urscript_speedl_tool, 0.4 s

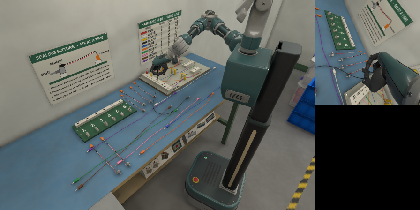R -1 622 1013, -7 99 12, -99 -9 12, 0, tips 19 36 106, 23 56 108, 7 45 62, -10 43 56, -22 42 51. Base. Camera 1608, -1 65 76, 100 1 0

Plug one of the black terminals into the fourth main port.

speedl(in_tool([-0.250, 0.025, 0.079, 0.03, -0.39, -0.44]), a=5)
rq_move(255)
set_thumb([0.004, 0.022, -0.019])
set_index([0.005, -0.020, -0.017])
set_middle([0.000, 0.000, 0.000])
set_ring([0.000, 0.000, 0.000])
set_little([0.000, 0.000, 0.000])
set_base([0.000, 0.000, 0.000])
